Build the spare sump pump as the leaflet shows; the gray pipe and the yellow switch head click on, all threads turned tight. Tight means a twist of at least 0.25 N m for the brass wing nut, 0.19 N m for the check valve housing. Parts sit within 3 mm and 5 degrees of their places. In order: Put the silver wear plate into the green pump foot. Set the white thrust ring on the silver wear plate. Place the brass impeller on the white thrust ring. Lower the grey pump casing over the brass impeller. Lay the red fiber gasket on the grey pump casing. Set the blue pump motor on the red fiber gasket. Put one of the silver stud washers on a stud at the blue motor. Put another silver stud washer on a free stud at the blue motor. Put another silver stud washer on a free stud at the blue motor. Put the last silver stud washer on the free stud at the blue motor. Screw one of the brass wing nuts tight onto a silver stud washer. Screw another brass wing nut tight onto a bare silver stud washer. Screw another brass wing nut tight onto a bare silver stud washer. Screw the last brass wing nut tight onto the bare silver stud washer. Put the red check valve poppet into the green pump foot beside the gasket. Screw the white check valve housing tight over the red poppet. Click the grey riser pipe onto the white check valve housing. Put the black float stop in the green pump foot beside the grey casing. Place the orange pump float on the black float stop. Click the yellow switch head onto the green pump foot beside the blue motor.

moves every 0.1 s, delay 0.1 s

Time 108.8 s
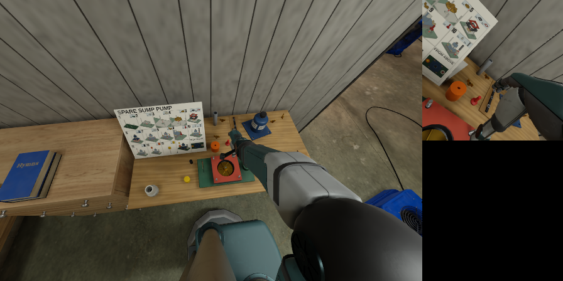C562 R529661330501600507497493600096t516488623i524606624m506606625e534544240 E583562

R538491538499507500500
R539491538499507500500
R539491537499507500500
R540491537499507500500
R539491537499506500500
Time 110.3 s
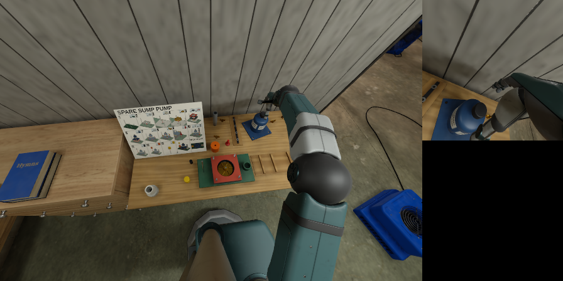C562 R575651376500600500523500597096t516488623i524605624m506606625e552572264 E583562

hold
hold
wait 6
R500506500
R501514500
R501521500
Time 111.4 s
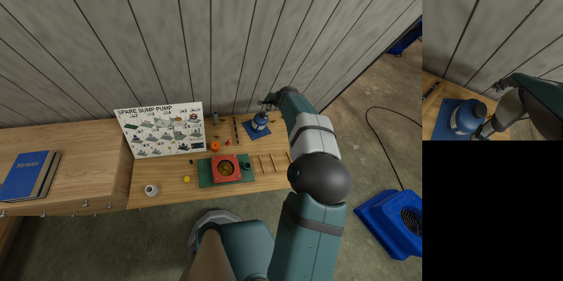C562 R575652376500600500523500597096t516488623i524605624m506606625e552572265 E583562

R501523500
R500524500
R500524500
R500525500
R500524499
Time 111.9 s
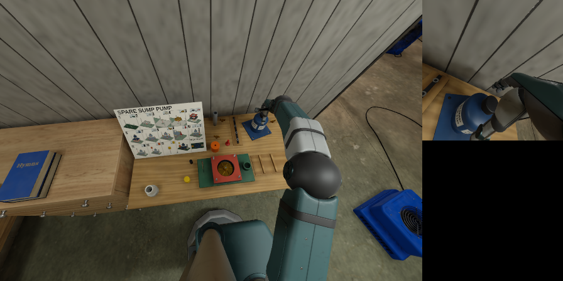C562 R575664376500600500523500597096t516488623i524605624m506606625e553577267 E583562

R500521499
R500517499
R500510500
hold
hold
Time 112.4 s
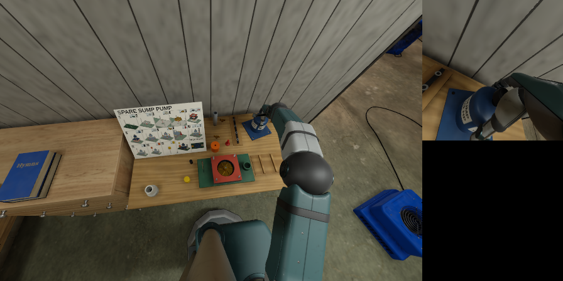C562 R575673376500600500523500597096t516488623i524605624m506606625e553582269 E583562

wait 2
Rt500510502i500493501m500495500
hold
Rt499509501i500494500m500495500
Rt499505500i500496500m500495500
Rt500499500i500495500m500495500
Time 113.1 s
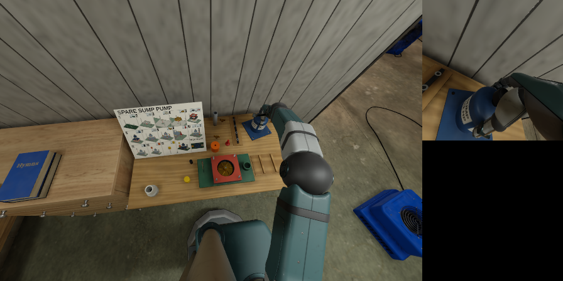C562 R575673376500600500523500597086t515498625i524597625m506601625e553582269 E583562

Rt500498500i500495500m500495500
Ri500495500m500495500
Ri500495500m500495500
Ri500501500m500495500
Ri500501500m500495500
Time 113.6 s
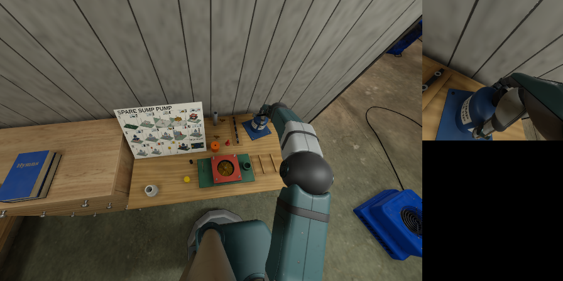C562 R575673376500600500523500597081t515496624i524592625m506592625e553582269 E583562

Ri500499500m501500500
Rt500518501i499490500m500492499
Rt501536499i499481500m500483498
Rt503549495i498475499m499476496
Rt503547494
Rt503548493i498474498m500476495
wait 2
R500497500
R500494500
R500491500
R500488500
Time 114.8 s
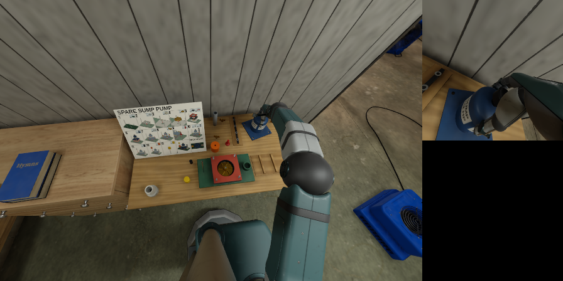C562 R575672375500600500523500597075t515500625i524591625m506590625e553581269 E583562

R500484500
R500480499
R500483499
R499483499
hold
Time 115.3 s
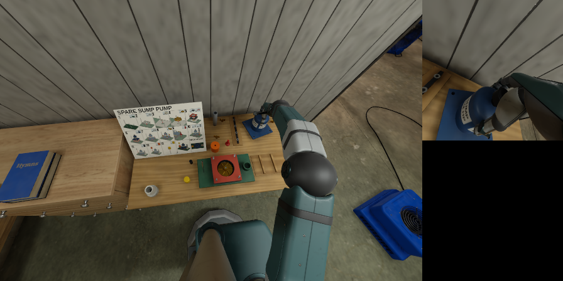C562 R575669375500600500523500597075t515500625i525591625m506590625e553579268 E583562

hold
R501488494
R503481490500501500500
R506472483500502500500
R508467475500502500500
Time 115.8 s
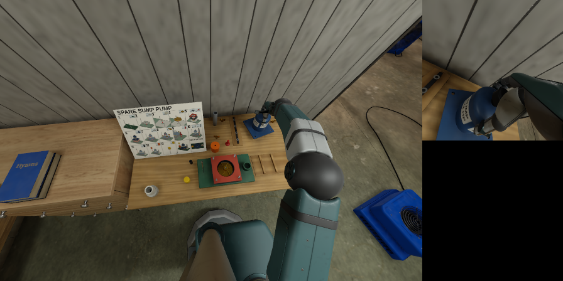C562 R575664373500600500524500597075t515500625i525591625m506590625e553576266 E583562

R511467465500503500500
R513470458500504500500
R515473454500505500500
R516476453500505500500
R516478452499505500500
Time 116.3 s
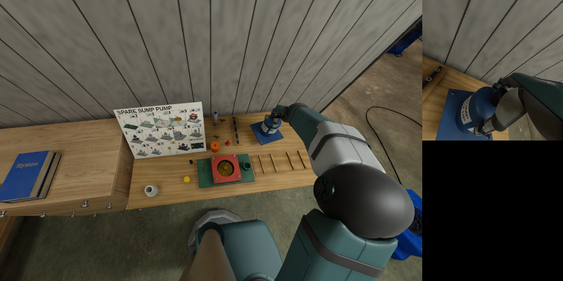C562 R582652355500600501530499595075t515500625i525591625m506590625e554558253 E583562

R517479453499505500500
R515479456500505500500
R514481461500505500500
R510485470499504500500
R507488480499503500500
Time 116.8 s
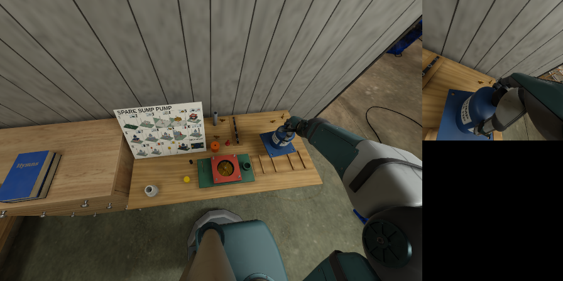C562 R589645333500600501538499592075t515500625i525591625m506590625e553545238 E583562

R504491490
hold
R500493499
hold
hold
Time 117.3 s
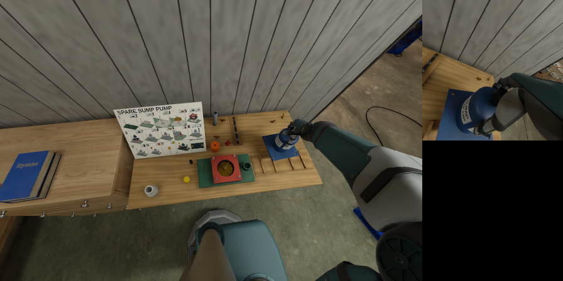C562 R591644329500600500540500592075t515500625i525591625m506590625e553542234 E583562

hold
hold
R499493498
hold
hold
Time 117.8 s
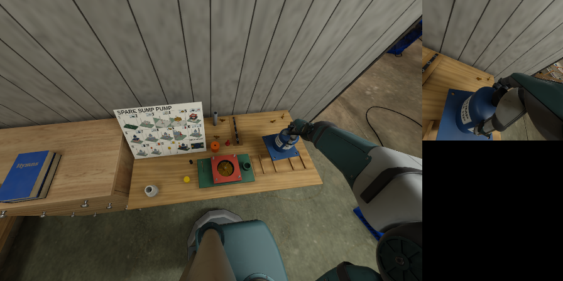C562 R591644329500600500540500592075t515500625i525591625m506590625e553542234 E583562

hold
hold
B497500500
B489500500
B477500500
B464500500
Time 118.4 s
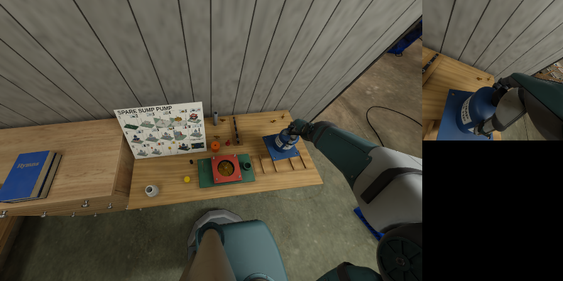C562 R591644329500600500540500592075t515500625i525591625m506590625e552542234 E583562

B453500500
B444500500
B437500500
B433500500
B431500500
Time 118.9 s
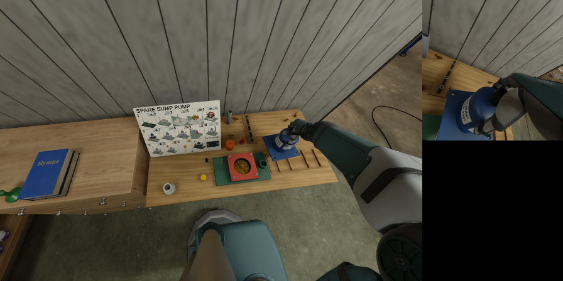C562 R591644329500600500540500592075t515500625i525591625m506590625e553542234 E583562

B432500500
B436500500
B442500500
B449500500
B459500500
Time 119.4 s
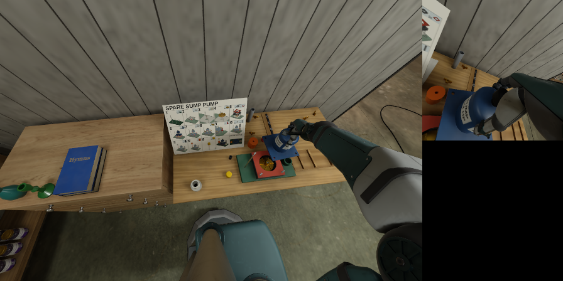C562 R591644329500600500540500592075t515500625i525591625m507590625e554542234 E583562

B470500500
B484500500
hold
hold
hold
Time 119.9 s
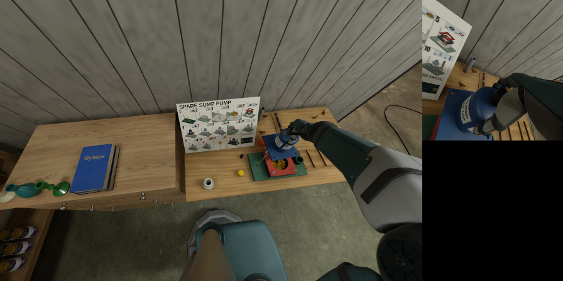C562 R591644329500600500540500592075t515500625i525591625m507590625e554542234 E583562

R498493499
hold
hold
hold
R500493493
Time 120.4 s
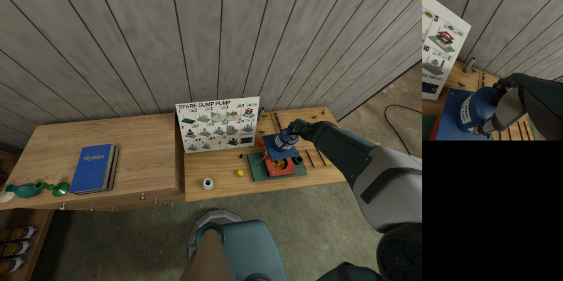C562 R591644329500600500540500592075t515500625i525591625m507590625e553542234 E583562

R500493487500502500500
R501493476501503501500
R502493468501504501500
R502497465500504501500
R501500469500504501500
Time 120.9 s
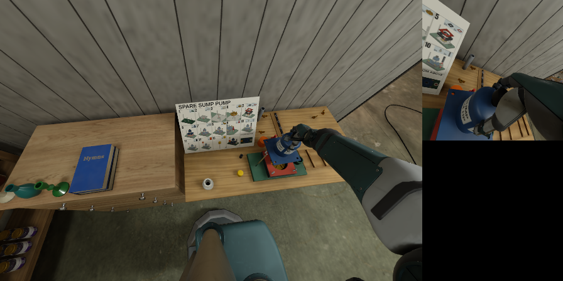C562 R591644321500600501543500590075t515500625i525591625m507590625e552539228 E583562

R501506480
R501507490500502500500
R500504497
hold
hold
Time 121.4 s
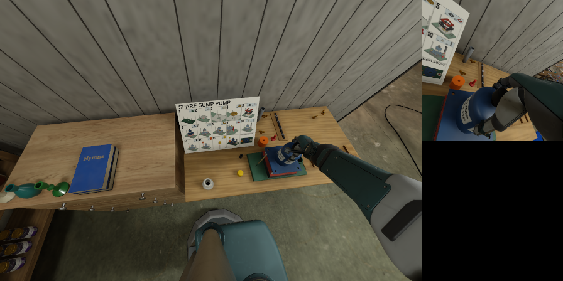C562 R592649312499600501547500588075t515500625i525591625m507590625e552538225 E583562

R499493499500500500500
hold
R500494499
R500495499
R499496499
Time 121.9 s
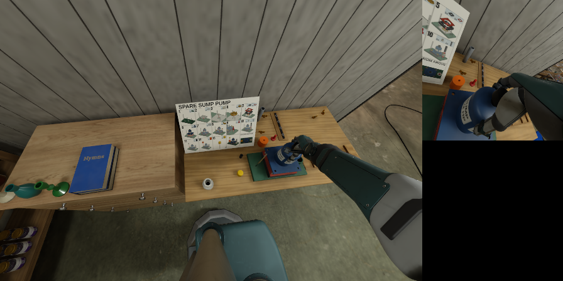C562 R592649312499600500547500588075t515500625i525591625m507590625e552538225 E583562

R499497499
R499497499
R499497499
R499497499
R499497499
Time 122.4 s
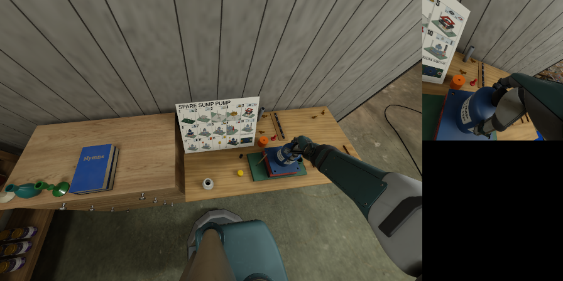C562 R592650312499600501547500588075t515500625i525591625m507590625e552538226 E583562

R499497499
R499497499
R499497499
R499497499
hold
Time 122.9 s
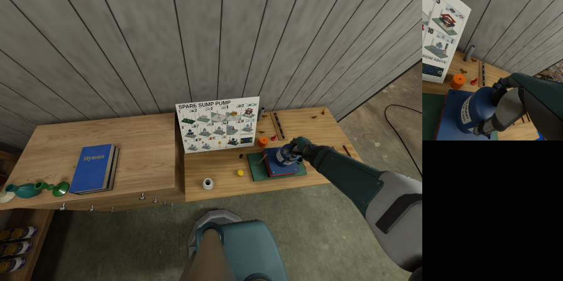C562 R592652312499600500547500588075t515500625i525591625m507590625e553539227 E583562

hold
hold
R500499499
R500504499
R499507499
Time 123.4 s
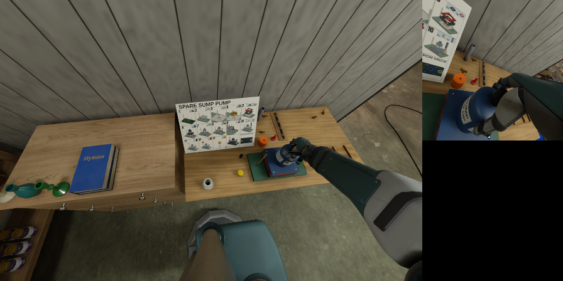C562 R592654312499600501547500588075t515500625i525591625m507590625e553539228 E583562

R499506499
R499502499
hold
hold
hold
R499499499t501525500i499487500m500488499
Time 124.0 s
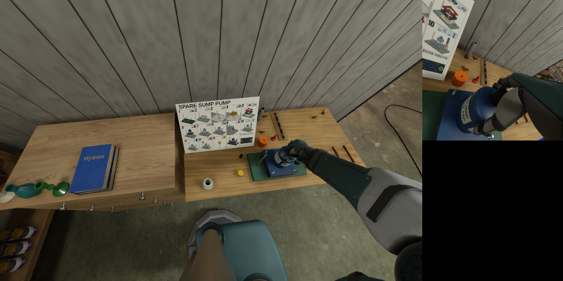C562 R592658313499600501547500588075t515500625i525591625m507590625e555541231 E583562

Rt500499500i500499500m500499500
R499499498500500500500t500498500i500502500m500502500
Rt500497500i500504500m500504500
Rt500492499i500512500m500514500
Rt500491498i499509500m500513500
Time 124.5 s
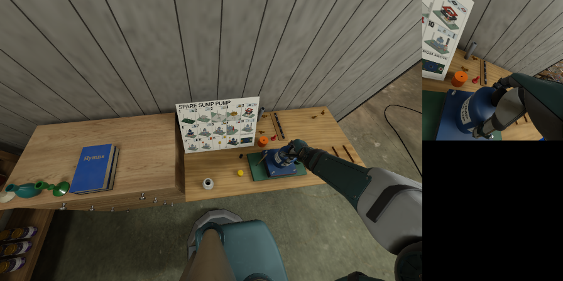C562 R592657313499600501547499588083t515496625i525595625m507594626e555541231 E583562

Rt500495499i499506499m500508499
Rt500499500
R500497500m500499500
R500492500
R500484500
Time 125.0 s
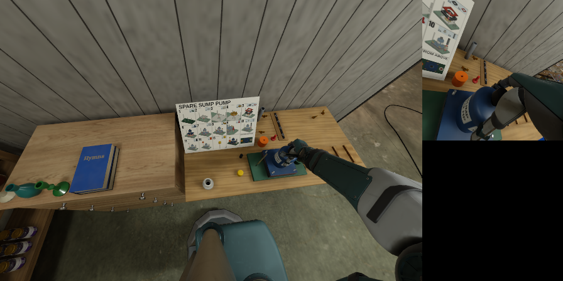C562 R592657313499600501547500588096t515490624i524601626m507605625e555541231 E583562

R500476499
R500472499
R500471500
R500474500
R500480500
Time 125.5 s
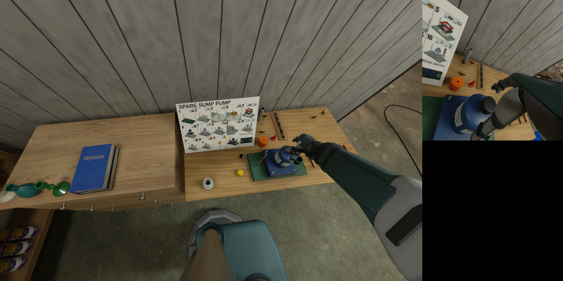C562 R592644313499600501547500588096t515490624i524601626m507604625e551537224 E583562

R500488500
R500495500
hold
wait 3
R500500501
hold
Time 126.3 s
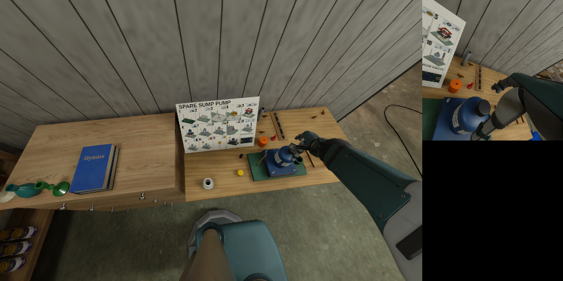C562 R592640313499600501547500588096t515490624i524601626m507604625e550536221 E583562

hold
R501500500
hold
R500500500
Ri500503499m500499500
Rt500499500i497503499m499485499
Ri494504499m498460487
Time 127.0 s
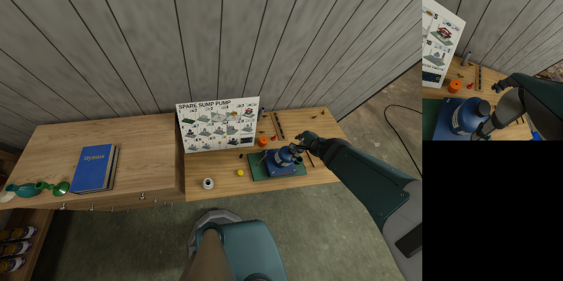C562 R592640313499600501547500588096t515490624i524602626m507603625e550536222 E583562

Rt500499499i493503498m499447464
Rt500499500m501459454
Ri497502499m501481465
Rt500499500
Rm500499495
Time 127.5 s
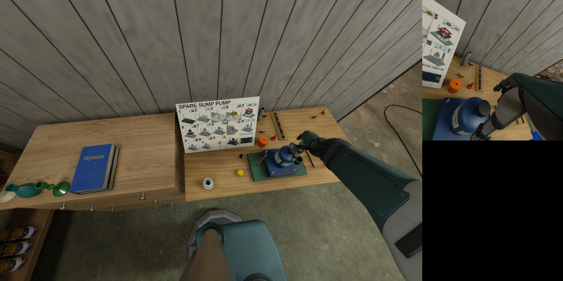C562 R592640313499600501547500588070t515488623i516603625m506544577e550536222 E583562

hold
B504500500
B514500500
B528500500
B543500500
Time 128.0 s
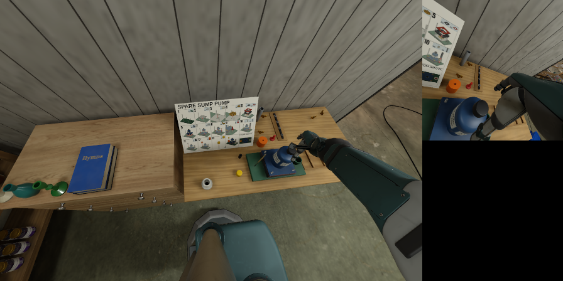C562 R593640313499600501547500588071t515488623i515605624m506543575e550536222 E583562

B554500500
B561500500
B562500500
B560500501
B553500501
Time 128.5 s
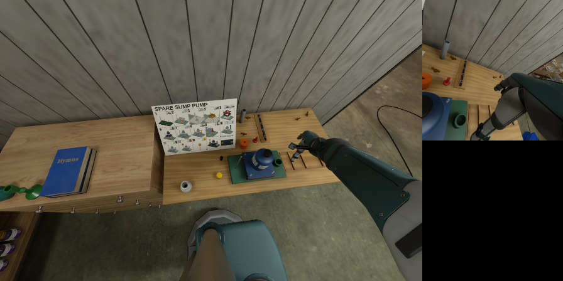C562 R592640313499600501547500588071t515488623i515605624m506543575e547536221 E583562

B544500500
B530500500
B515500500
hold
hold
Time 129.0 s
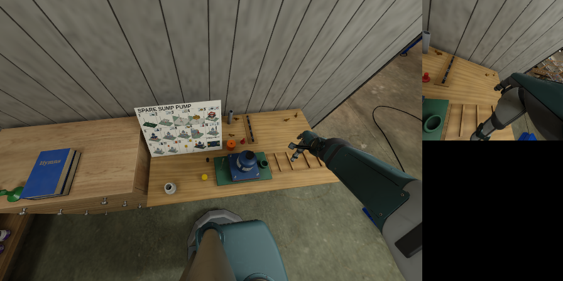C562 R592640313499600501547500588071t515488623i515605624m506543575e549536222 E583562

hold
hold
hold
hold
hold
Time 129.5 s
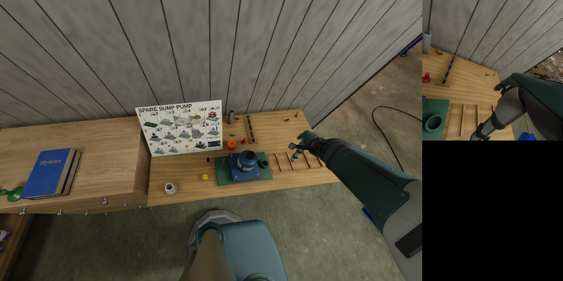C562 R592640313499600501547500588071t515488623i515605624m506543575e550536222 E583562

hold
R496505506500498500500t500509501i500491501
R491510513500496499500t500512501i500488501
R486519524500494499500t500513500i500487499
R481525532500492498500t500511496i500488490
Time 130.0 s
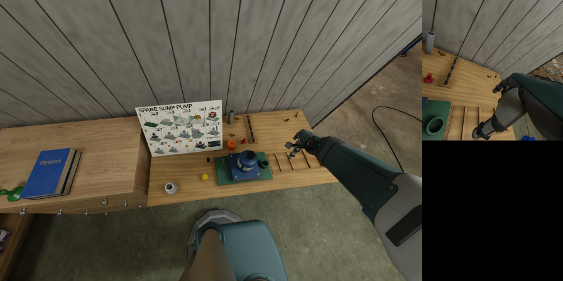C562 R590643316500600501544500590056t515498624i515594625m506543575e551537224 E583562

R477530538500490498500t500511490i501486483
R474532541500489498500t501512484i501489485
R473534542501490498500t501510486i501490492
R474534541501490498500t501512492i501490498
R475536540501491498500t501510497i501495500
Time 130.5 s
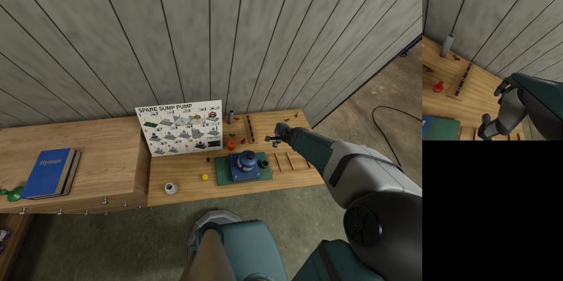C562 R579659336503600501528499596027t517516608i516574608m506543575e552547242 E583562

R476539537501491498500t500505499i500496500
R478541533501492498500i500498500
R481539528501494498500
R487531520501496499500t500503500
R491521513501497499500t500501499i500497499m500500499
